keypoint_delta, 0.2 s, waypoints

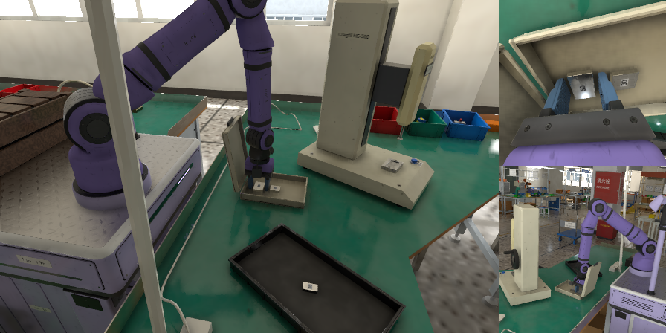R 34 595 874, 0 100 0, 97 0 -24, 48. Camera 614, 0 51 86, 100 0 0

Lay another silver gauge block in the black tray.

R502499499544500490451501513
